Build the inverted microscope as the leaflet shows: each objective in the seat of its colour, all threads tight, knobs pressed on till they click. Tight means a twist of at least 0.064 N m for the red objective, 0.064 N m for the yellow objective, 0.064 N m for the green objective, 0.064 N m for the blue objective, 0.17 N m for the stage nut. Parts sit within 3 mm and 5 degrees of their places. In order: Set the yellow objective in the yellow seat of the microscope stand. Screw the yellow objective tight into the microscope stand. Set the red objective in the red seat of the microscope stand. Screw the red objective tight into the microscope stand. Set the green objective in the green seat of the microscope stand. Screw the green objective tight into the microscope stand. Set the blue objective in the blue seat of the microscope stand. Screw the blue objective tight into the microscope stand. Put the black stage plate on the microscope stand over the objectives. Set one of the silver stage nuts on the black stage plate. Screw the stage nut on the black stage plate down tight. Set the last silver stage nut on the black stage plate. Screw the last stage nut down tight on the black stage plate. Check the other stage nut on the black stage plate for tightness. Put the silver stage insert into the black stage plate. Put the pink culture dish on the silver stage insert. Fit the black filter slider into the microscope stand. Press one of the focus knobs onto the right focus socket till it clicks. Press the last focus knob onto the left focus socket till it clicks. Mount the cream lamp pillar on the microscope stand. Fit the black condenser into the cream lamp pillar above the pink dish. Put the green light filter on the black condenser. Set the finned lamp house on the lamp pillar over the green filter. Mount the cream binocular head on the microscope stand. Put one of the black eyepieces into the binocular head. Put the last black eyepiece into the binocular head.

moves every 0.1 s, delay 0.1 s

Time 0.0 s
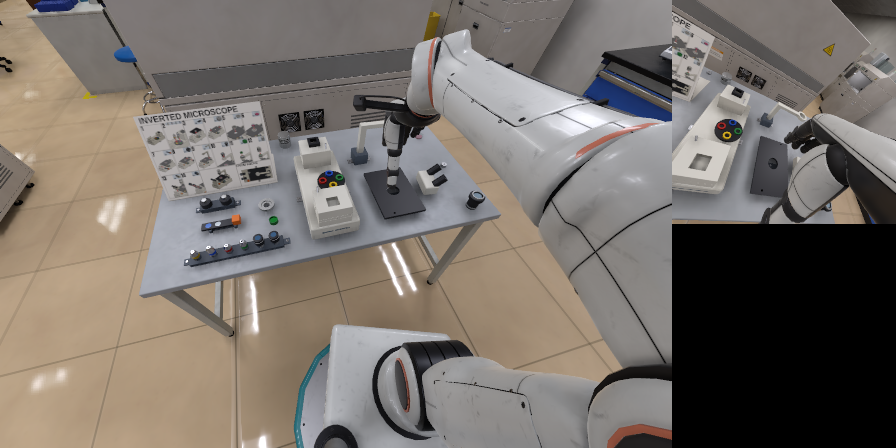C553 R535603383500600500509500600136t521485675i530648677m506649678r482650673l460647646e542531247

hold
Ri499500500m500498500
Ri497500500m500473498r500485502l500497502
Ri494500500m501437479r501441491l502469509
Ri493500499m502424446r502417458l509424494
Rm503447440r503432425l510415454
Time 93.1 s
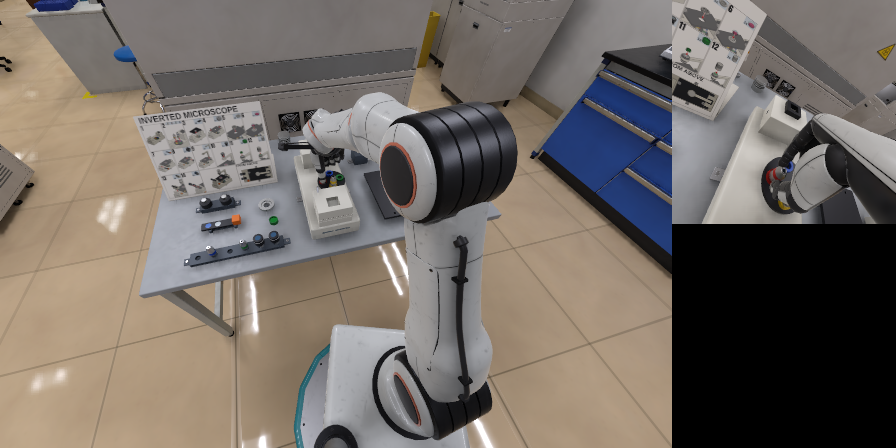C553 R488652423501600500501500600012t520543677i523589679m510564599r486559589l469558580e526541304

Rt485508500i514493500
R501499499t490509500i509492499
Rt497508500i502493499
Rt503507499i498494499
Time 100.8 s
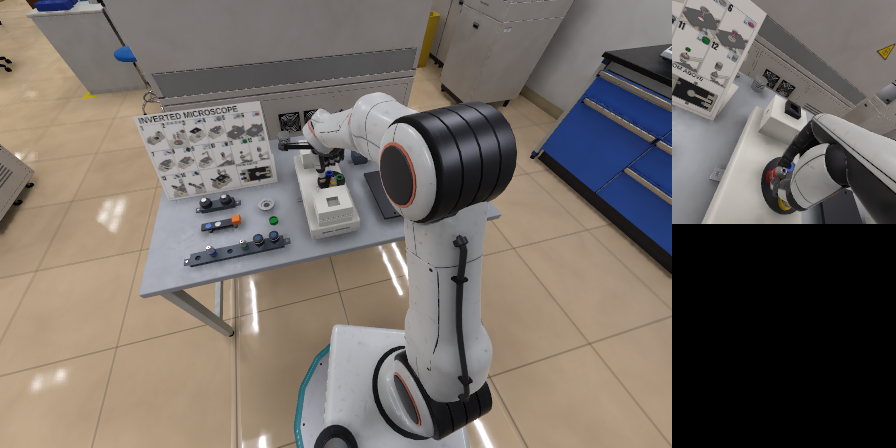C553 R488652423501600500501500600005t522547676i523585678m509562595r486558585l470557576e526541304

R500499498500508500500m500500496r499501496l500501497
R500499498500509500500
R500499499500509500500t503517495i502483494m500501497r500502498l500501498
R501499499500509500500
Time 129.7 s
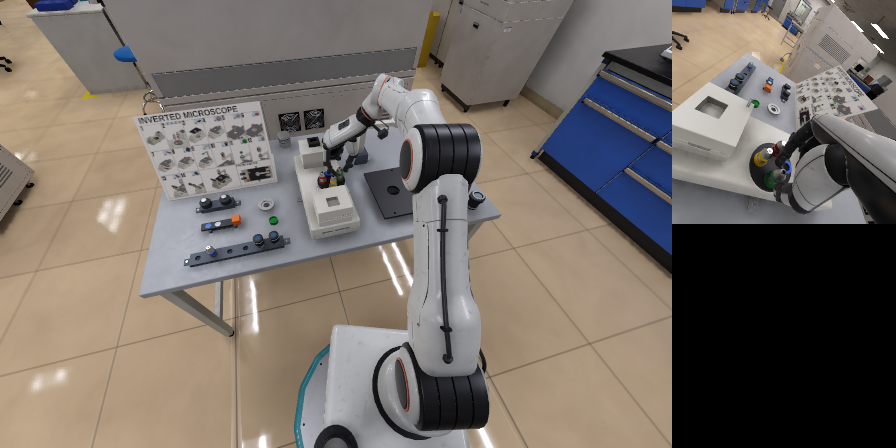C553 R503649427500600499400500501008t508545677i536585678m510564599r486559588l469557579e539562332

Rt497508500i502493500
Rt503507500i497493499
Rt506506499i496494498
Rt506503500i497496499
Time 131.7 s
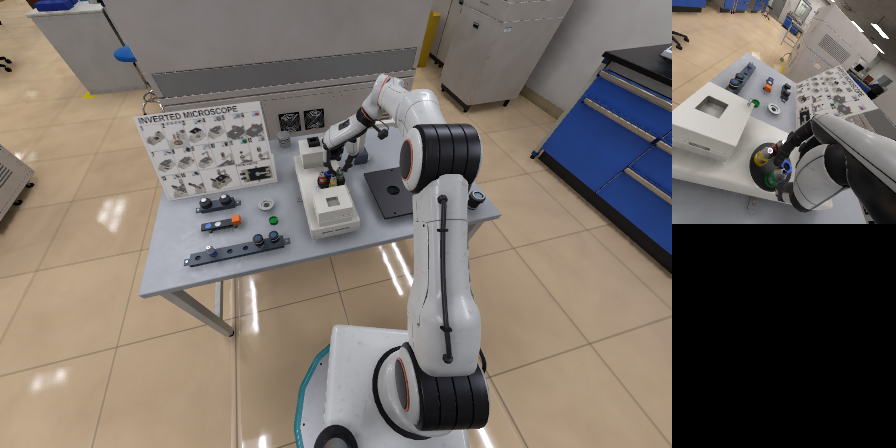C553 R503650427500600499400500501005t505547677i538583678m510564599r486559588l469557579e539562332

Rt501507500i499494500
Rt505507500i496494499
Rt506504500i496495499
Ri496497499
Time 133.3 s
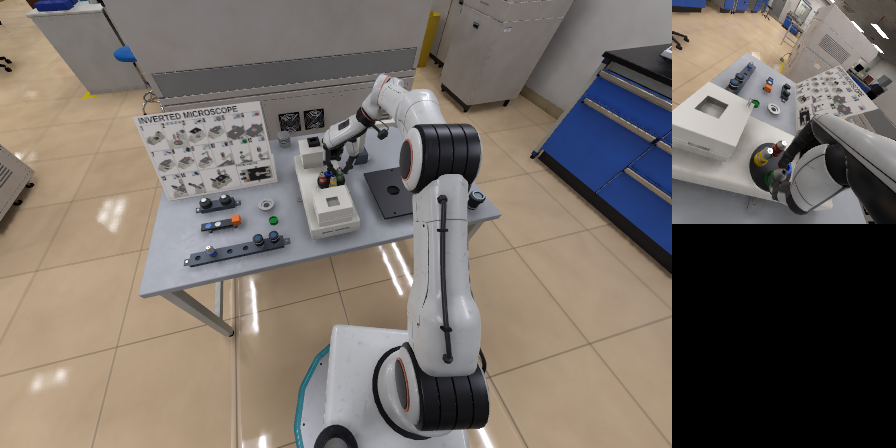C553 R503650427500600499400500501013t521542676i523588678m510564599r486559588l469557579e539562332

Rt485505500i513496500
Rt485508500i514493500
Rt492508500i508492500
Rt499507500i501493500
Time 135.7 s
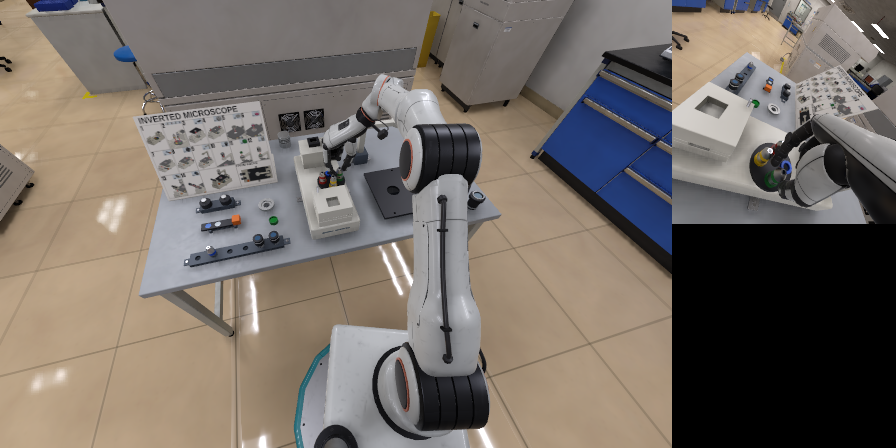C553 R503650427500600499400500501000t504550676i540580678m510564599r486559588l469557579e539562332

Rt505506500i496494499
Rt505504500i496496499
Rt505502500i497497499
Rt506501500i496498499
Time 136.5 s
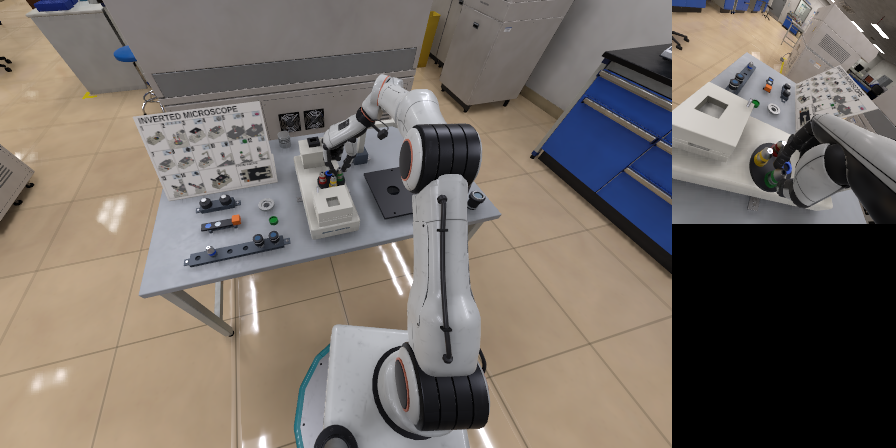C553 R503650427500600499400500501005t512547677i529582678m510564599r486559588l469557579e539562332

Rt510504499i495497499
Rt509505499i496496499
Rt505500500i497500500
Rt503497499i498503499
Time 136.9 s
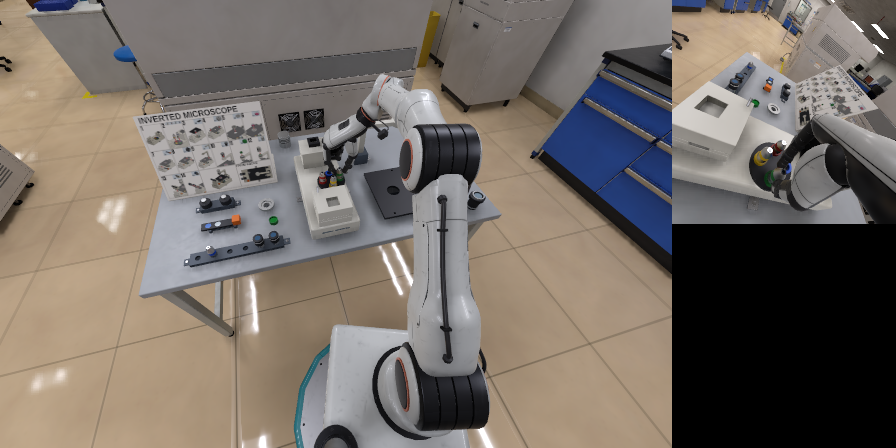C553 R503650427500600499400500501008t519545677i523584678m510564599r486559588l469557579e539562332

Rt502496499i500504499
Rt498498500i504503500
Rt490501500i509500500
Rt485506500i514495500
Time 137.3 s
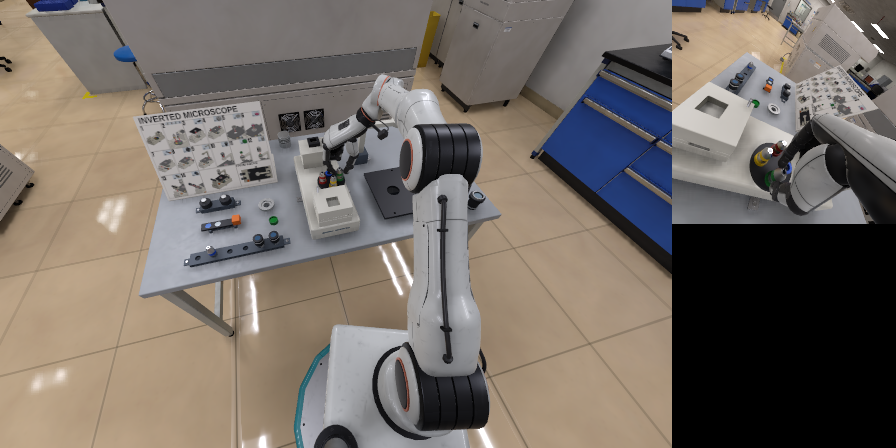C553 R503650427500600499400500501013t517541677i527588678m510564599r486559588l469557579e539562332

Rt486508500i513492500
Rt493508500i507493500
Rt500507500i500493500
Rt505507499i496494499
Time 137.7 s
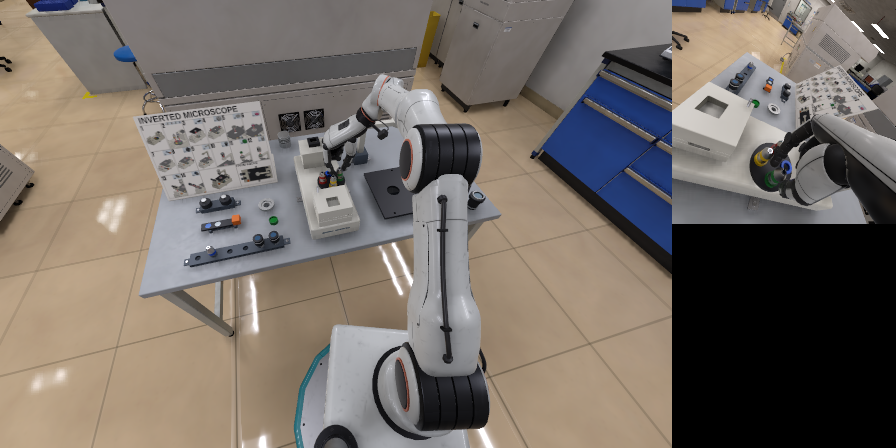C553 R503650427500600499400500501000t504551677i539579678m510564599r486559588l469557579e539562332

Rt505506500i495494499
Rt505503500i497497499
Rt506502500i497498499
Rt507501499i496499498
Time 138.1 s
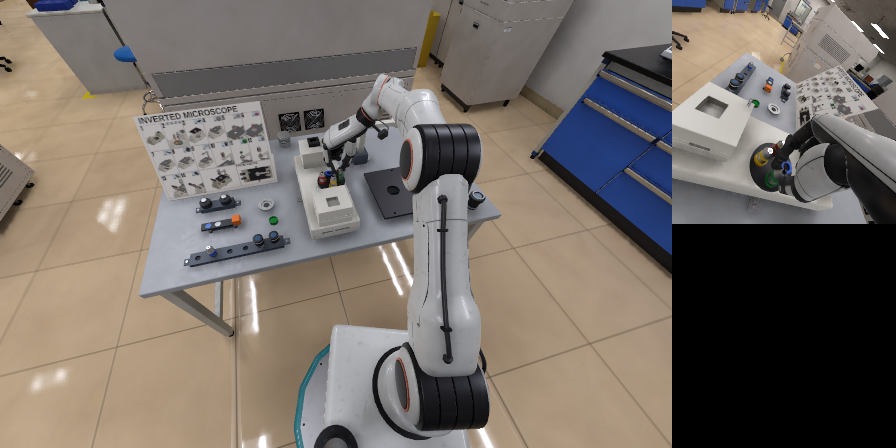C553 R503650427500600499400500501000t506551677i536578678m510564599r486559588l469557579e539562332

Rt509501499i495499498
Rt509501499i494499498
Rt510502499i493498499
Rt510503499i494497499
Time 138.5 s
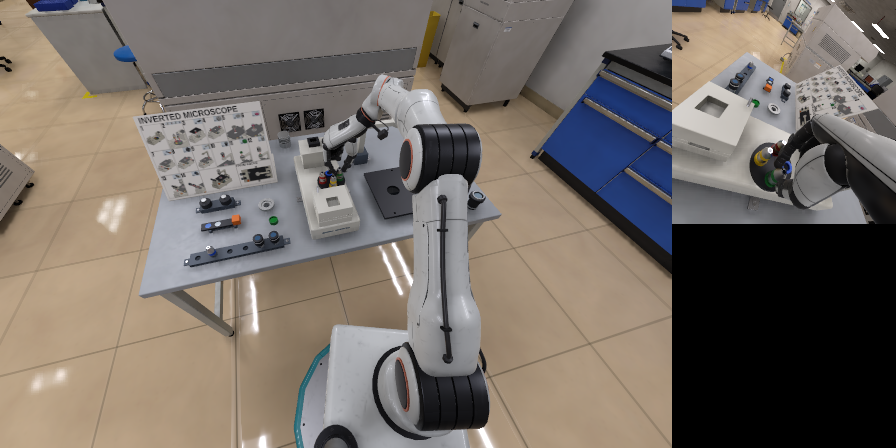C553 R503650427500600499400500501006t513546677i528583678m510564599r486559588l469557579e539562332

Rt509504499i495496499
hold
Rt504499500i498502500
Rt502496499i499504499
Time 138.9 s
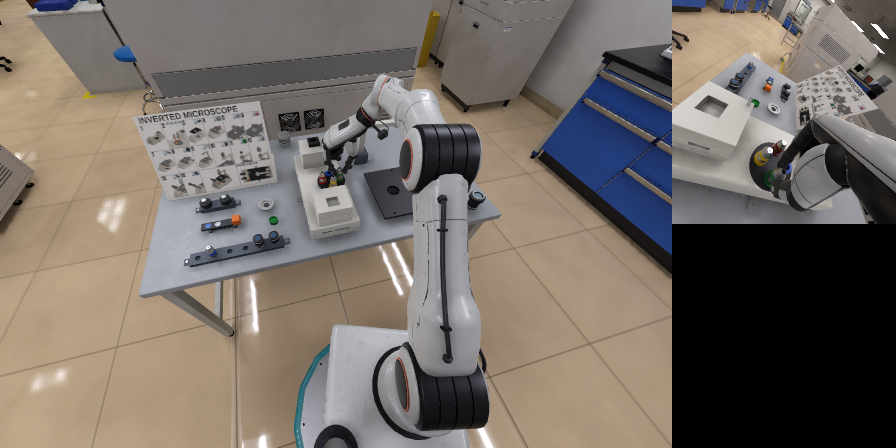C553 R503650427500600499400500501009t520544677i523585678m510564599r486559588l469557579e539562332

Rt500497499i501504499
Rt493499500i507502500
Rt487504500i513497500
Rt485508500i514493500
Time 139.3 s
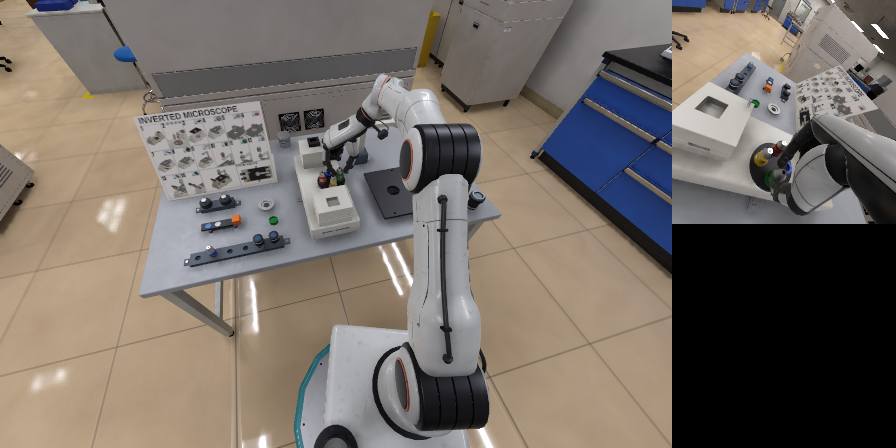C553 R503650427500600499400500501013t516541677i528588678m510564599r486559588l469557579e539562332

Rt490509500i509492500
Rt497507500i502493500
Rt503507499i497493499
Rt505506500i496494499
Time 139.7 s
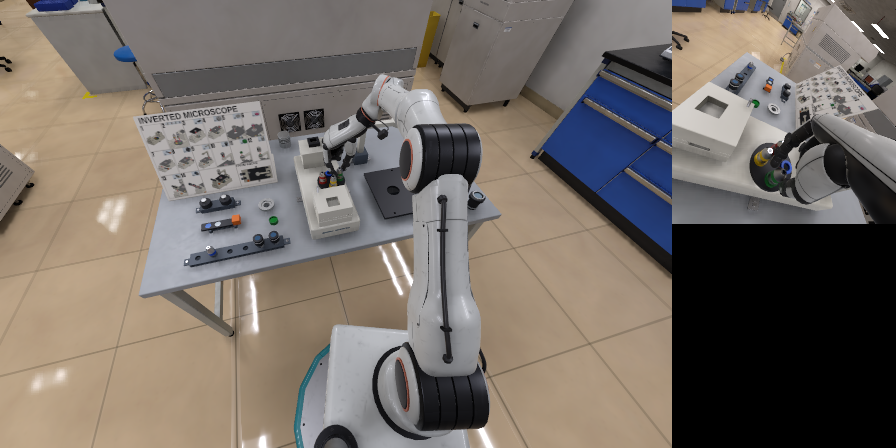C553 R503650427500600499400500501000t505552676i538578678m510564599r486559588l469557579e539562332

Rt505503500
Rt505502500i497497499
Rt506501500i496498499
Rt508501499i495499498
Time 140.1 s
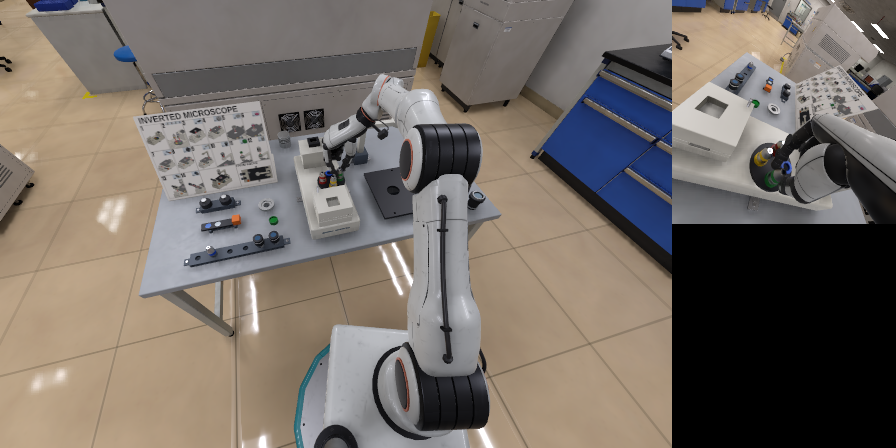C553 R503650427500600499400500501000t507551677i535579678m510564599r486559588l469557579e539562332

Rt509501499i494499498
Rt511502499i494499499
Rt511502499i494498499
Rt510504499i494497499
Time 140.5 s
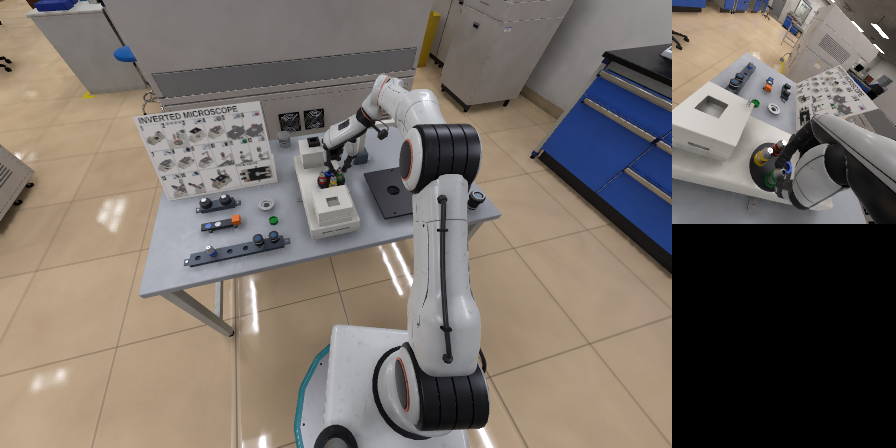C553 R503650427500600499400500501007t515546677i527584678m510564599r486559588l469557579e539562332

Rt508505499
Rt504500500i497501500
Rt502497499i499504499
Rt501496499i500504499
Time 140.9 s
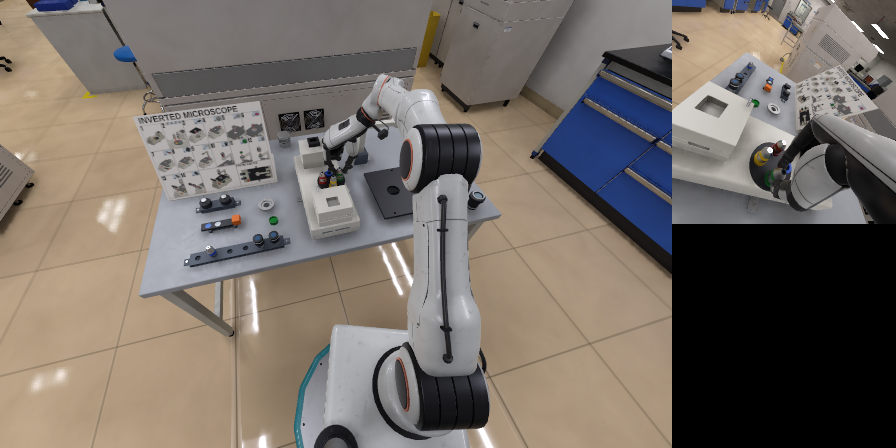C553 R503650427500600499400500501010t520543677i522586678m510564599r486559588l469557579e539562332

Rt496498500i505502500
Rt490502500i511499500
Rt485507500i514494500
Rt487509500i512492500
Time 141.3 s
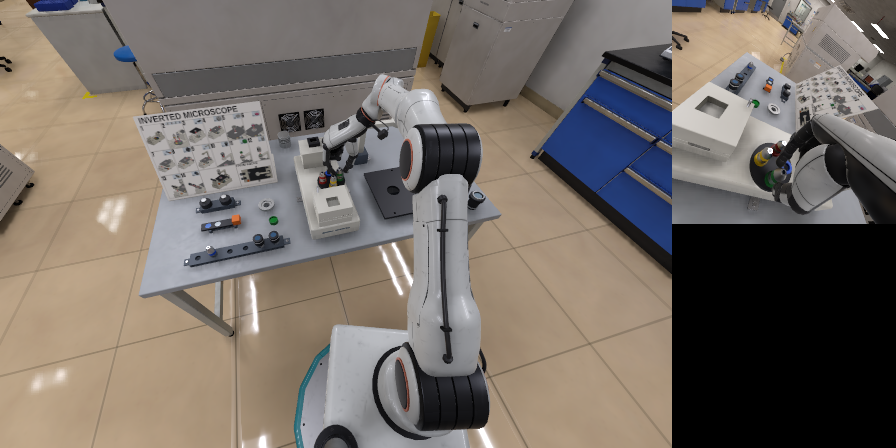C553 R503650427500600499400500501011t513543676i531587678m510564599r486559588l469557579e539562332

Rt494508500i505493500
Rt501507500i499494500
Rt505506500i496494499
Rt506504500i496495499
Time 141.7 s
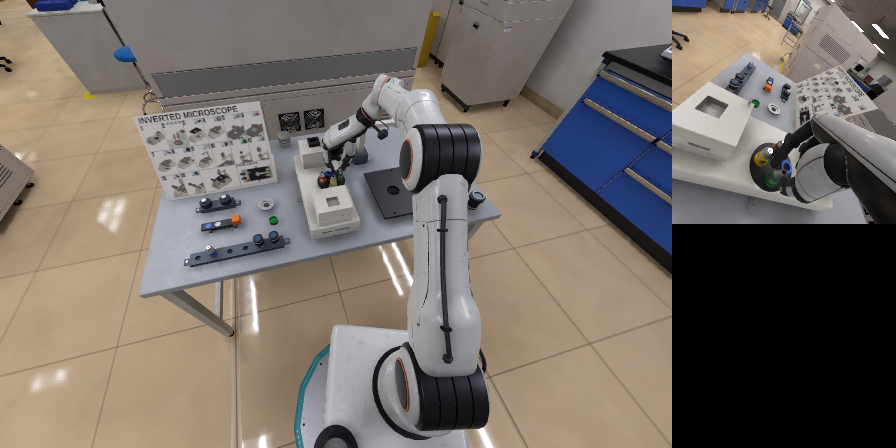C553 R503650427500600499400500501000t505552677i537578678m510564599r486559588l469557579e539562332

Rt505503500i497497499
Rt506502500i497498499
Rt507501499i496499498
Rt509500499i495499499
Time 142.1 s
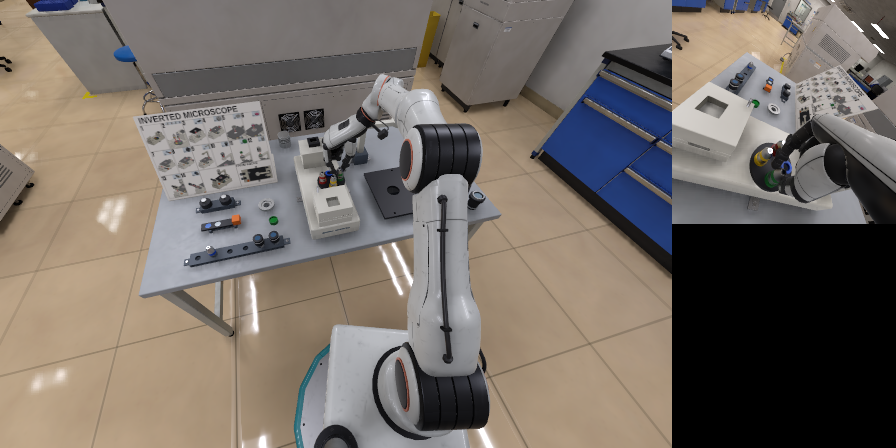C553 R503650427500600499400500501000t507550677i534580678m510564599r486559588l469557579e539562332

Rt510501499i493499499
Rt510502499i493498499
Rt510503499i494497498
Rt509505498i495496498
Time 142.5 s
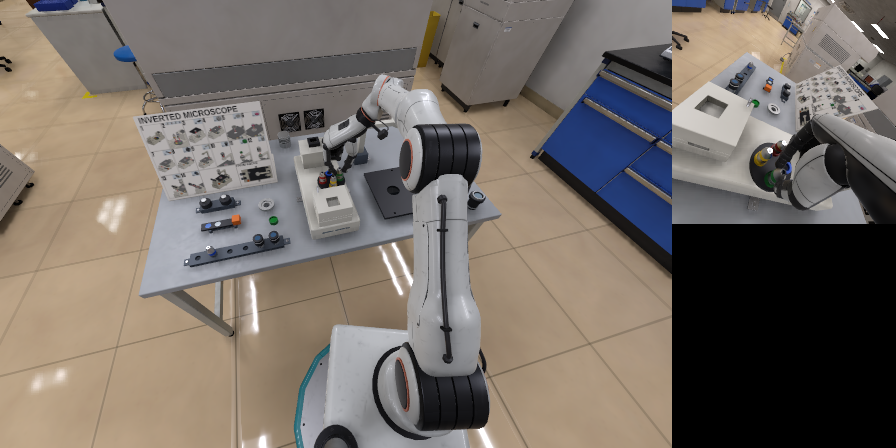C553 R503650427500600499400500501007t516545677i525584678m510564599r486559588l469557579e539562332

Rt506500500i497500500
Rt504498500i499503500
Rt502497500i500504500
Rt498498499i502503499
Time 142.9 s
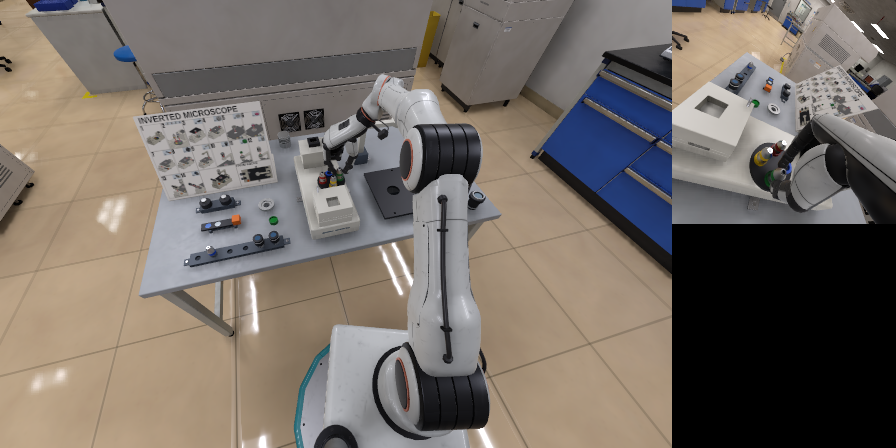C553 R503650427500600499400500501011t521543677i523587678m510564599r486559588l469557579e539562332

Rt491500500i508501500
Rt486504500i513496500
Rt486508500i514493500
Rt491508500i508492500
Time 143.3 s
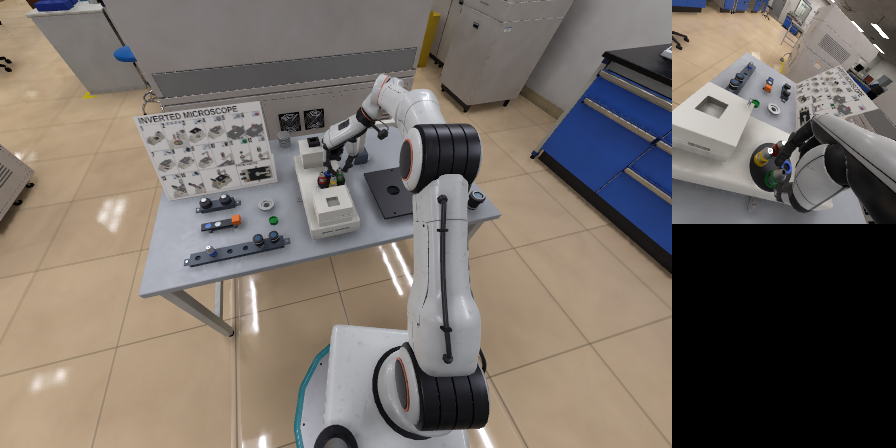C553 R503650427500600499400500501007t507545677i536584678m510564599r486559588l469557579e539562332

Rt498508499i501493499
Rt504507499i497493499
Rt506506500i496494499
Rt506503500i497497499
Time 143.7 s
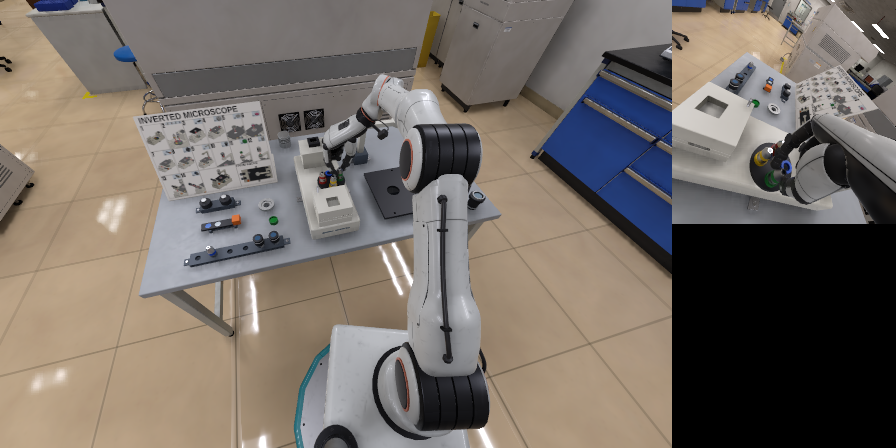C553 R503650427500600499400500501000t505552676i537577678m510564599r486559588l469557579e539562332

Rt506502500i497498499
Rt507501500i496499499
Rt508501500i495499499
Rt509501499i494499498
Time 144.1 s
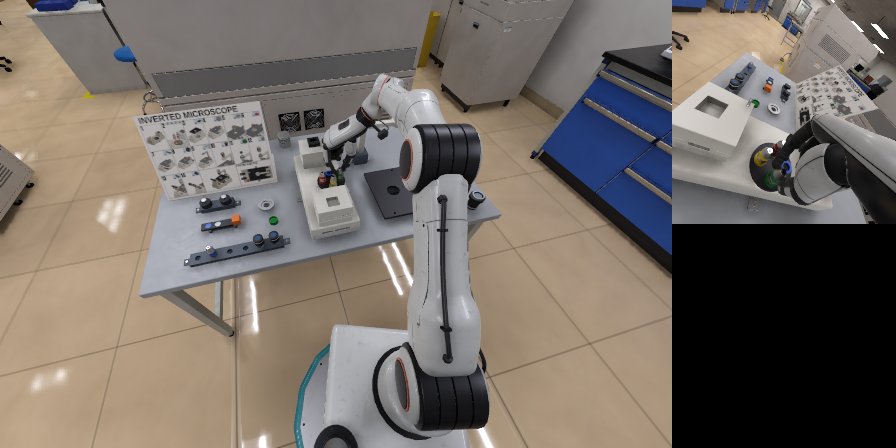C553 R503650427500600499400500501001t509549677i533581678m510564599r486559588l469557579e539562332

Rt510502499i493498499
Rt510503499i493497499
Rt510504499i495496499
Ri497496498
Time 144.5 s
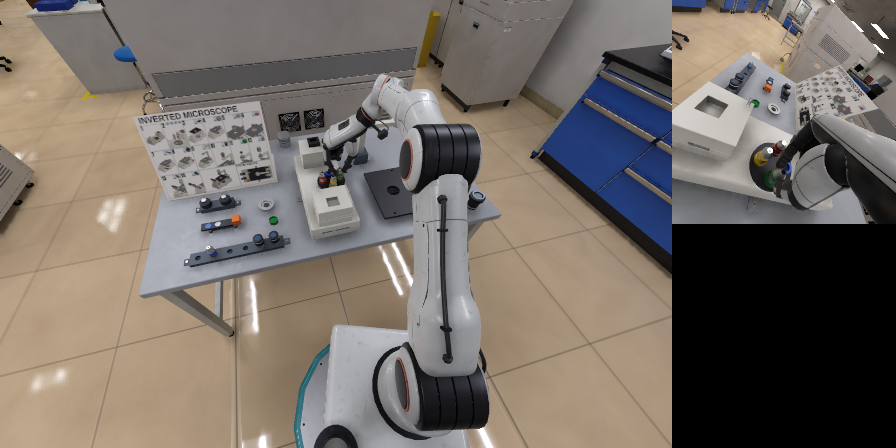C553 R503650427500600499400500501007t517545677i524584679m510564599r486559588l469557579e539562332

Rt505499499i498501499
Rt503497499i499504499
Rt501497500i501504500
R500499499t495499500i506502500
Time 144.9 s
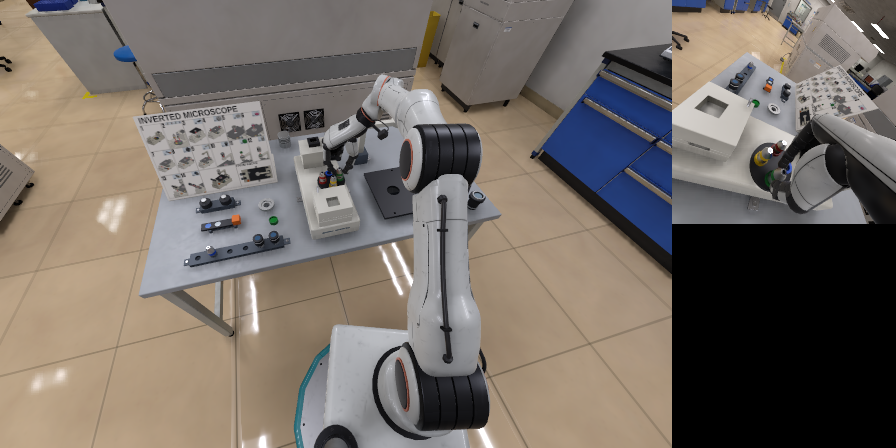C553 R503650427500600499400500501012t521542676i523587678m510564599r486559588l469557579e539562332

Rt488502500i512498500
Rt484507500i514494500
R501499499t488509500i510492500
Rt496508500i504493500
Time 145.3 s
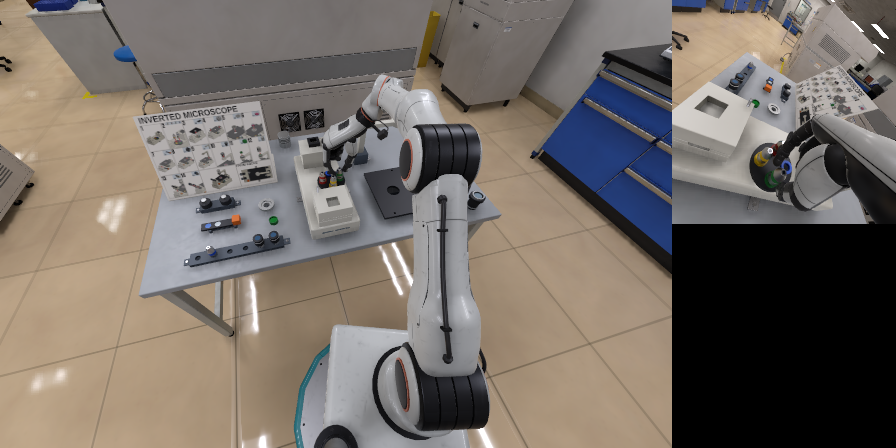C553 R502650427500600499400500501004t504547677i538583678m510564599r486559588l469557579e539562332

Rt502507499i498493499
Rt505506499i496494499
Rt505504500
Rt506503500i497497499
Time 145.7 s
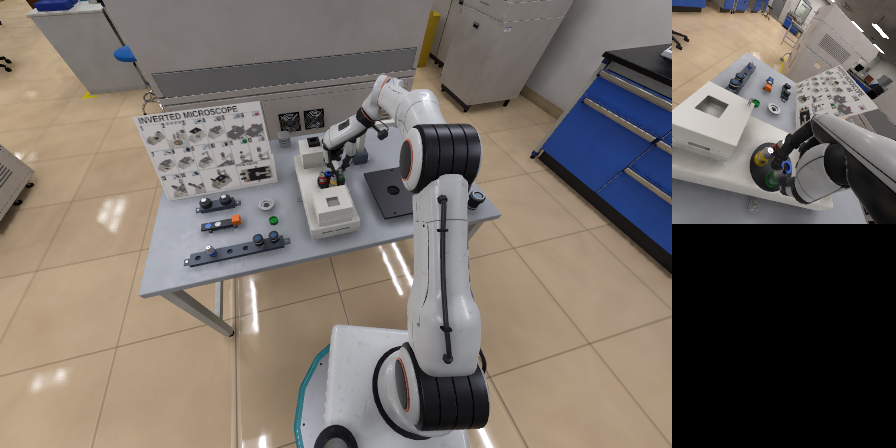C553 R503650427500600499400500501000t505552676i537578678m510564599r486559588l469557579e539562332

Rt506502500i496498499
Rt507501500i495499499
Rt508501499i494499498
Rt510501499i494499499
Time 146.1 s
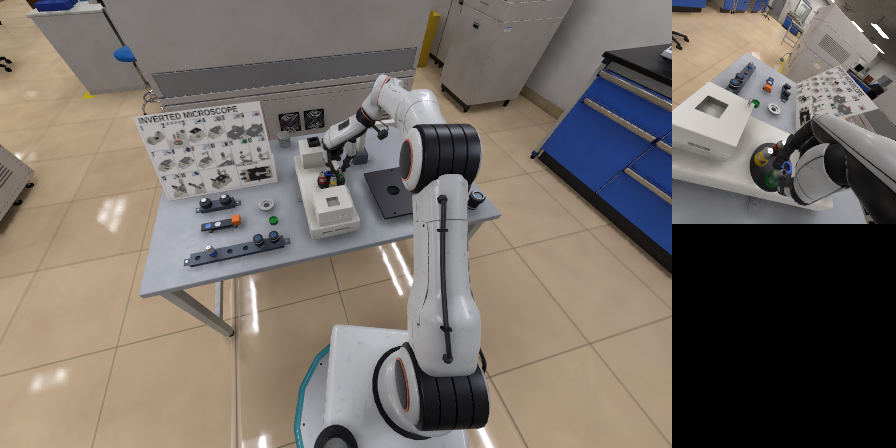C553 R503650427500600499400500501002t509549677i532581678m510564599r486559588l469557579e539562332

Rt511502499i493498499
Rt512503499i494497499
Rt511504499i496496498
Rt507500500i497501500
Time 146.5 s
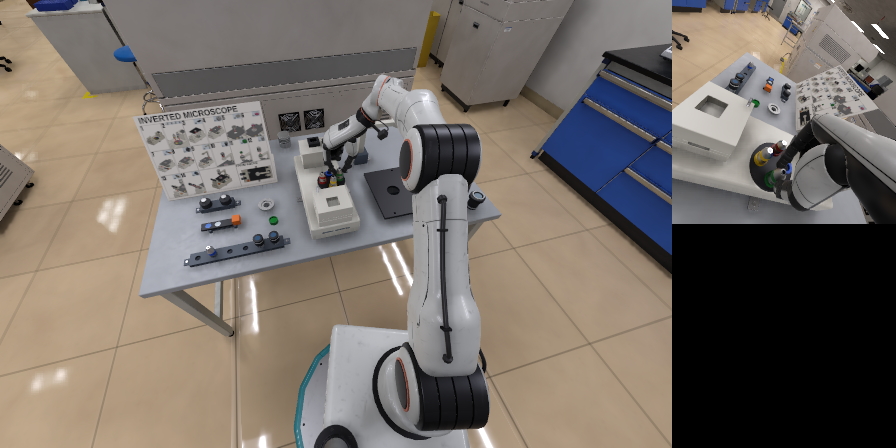C553 R503650427500600499400500501008t517545677i523584678m510564599r486559588l469557579e539562332

Rt504497500i499503500
Rt503496500i500504500
Rt498498499i504503499
Rt490501500i509500500
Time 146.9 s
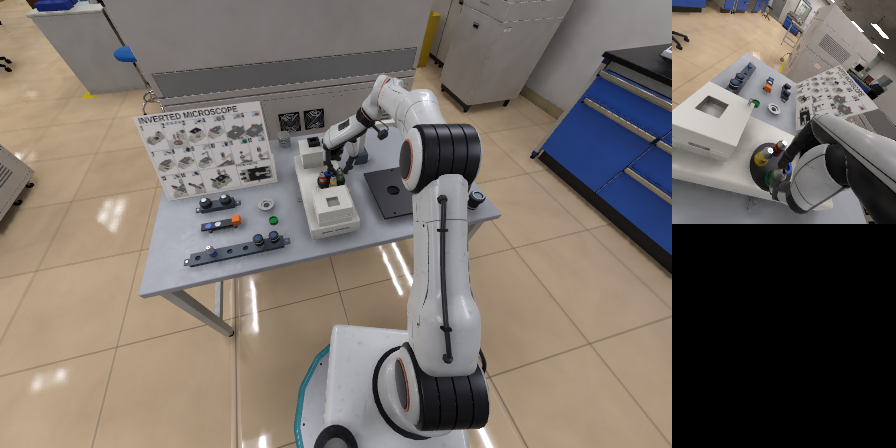C553 R503650427500600499400500501013t520541677i524588678m510564599r486559588l469557579e539562332

Rt485506500i513495500
Rt486508500i513492500
Rt493508499i507493499
Rt500507499i500494499
